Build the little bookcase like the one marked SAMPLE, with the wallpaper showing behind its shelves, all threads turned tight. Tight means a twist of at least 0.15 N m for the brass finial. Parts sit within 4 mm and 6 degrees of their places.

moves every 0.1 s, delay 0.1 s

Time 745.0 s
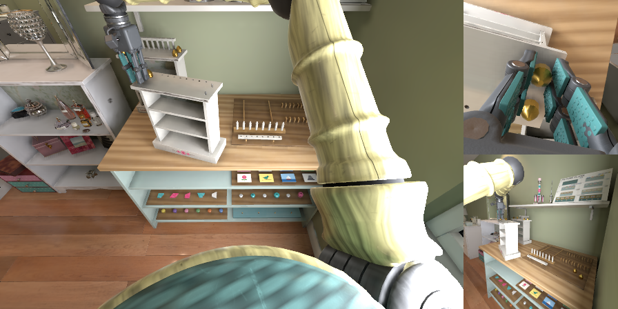C546 R419569413501600500406501535021e530505368

R500500500500555500500e494484488
R500500499501555500500
R500500499501555499500e491483486
R499500500500555500500
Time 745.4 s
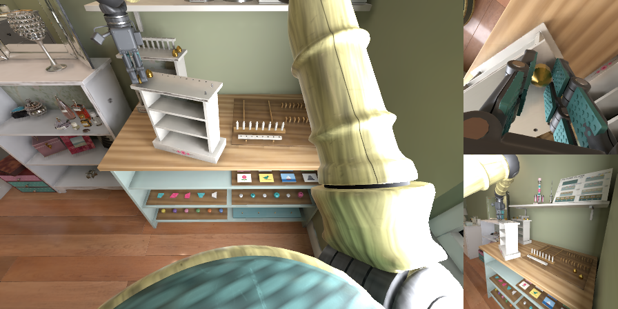C546 R419569413500600500472500596021e527498363

R499500500500555500500
R500500499501556500500e487482482
R500501500501556499500
R500501500500555499500e485485482
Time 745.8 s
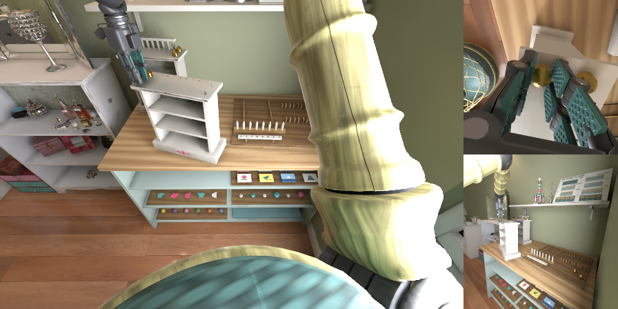C546 R419569413500600500552500585021e522490356

R499501500500555499500
R500501500501556499500e483485479
R500501499501555499500
R500501499501555499500
